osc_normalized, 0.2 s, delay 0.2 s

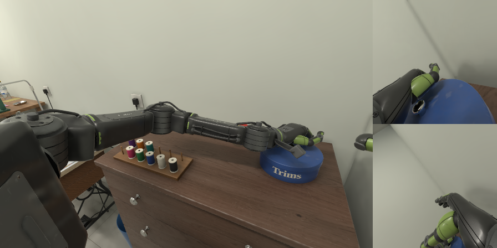R 494 -23 325, -2 100 4, 91 0 42, 96, tips 15 -12 123, 21 106 124, 4 106 125, -13 107 122, -28 104 102. L 721 265 36, 57 2 -82, -80 -22 -56, 0, tips 54 -91 68, 21 -67 126, 4 -64 125, -12 -60 122, -27 -73 112. Camera 248 -112 403, 20 88 -44, 96 -26 -9

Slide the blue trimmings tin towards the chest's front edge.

[0.000, 0.000, 0.000, 0.000, 0.000, 0.000, -1.00, 0.000, 0.000, 0.000, 0.000, 0.000, 0.000, 0.000, 0.000, 0.000, 0.000, 0.000, 0.000, 0.000, 0.000, 0.000, -0.173, -0.066, -0.002, -0.004, 0.012, 0.001, 1.00, 0.000, 0.000, 0.000, -0.006, 0.005, -0.002, 0.000, 0.000, 0.000, 0.001, 0.008, -0.008, 0.000, 0.000, 0.000]
